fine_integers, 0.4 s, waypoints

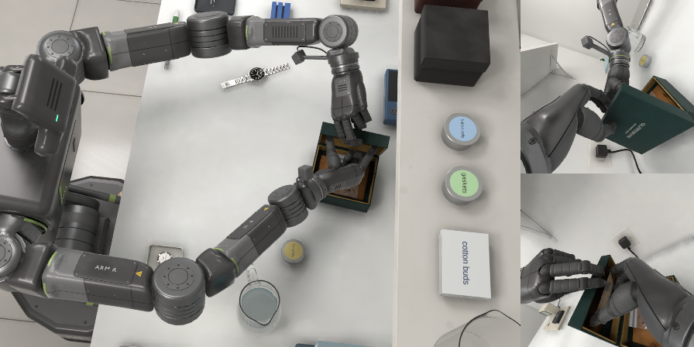R 727 153 892, 14 98 -17, 99 -14 -1, 66, tips 15 -8 124, 15 101 125, 6 44 74, -10 40 67, -21 39 60. L 729 158 923, 50 -32 -81, 17 95 -27, 25, tips 15 -30 123, 24 -70 125, 6 -71 125, -10 -43 56, -22 -42 51. Camera 566 -466 2124, -3 39 -92, 99 10 1
72656,15274,89163,-14557,-12434,-12091,6558,1498,-842,12418,1482,10079,12527,619,4352,7395,-991,4025,6658,-2085,3891,5954,72925,15812,92283,1183,25631,-4175,2510,1494,-2995,12327,2437,-6954,12532,610,-7057,12480,-1036,-4256,5601,-2185,-4163,5109

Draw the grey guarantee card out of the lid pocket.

72669,15281,89136,-14557,-12414,-12101,5676,1498,-342,12418,1482,9679,12527,617,4351,7384,-998,4028,6671,-2051,3892,5956,72965,15735,91825,1144,25717,-4153,977,1995,-3806,12137,2186,-5961,12264,641,-6932,12502,-1058,-4289,5581,-2120,-4080,5142
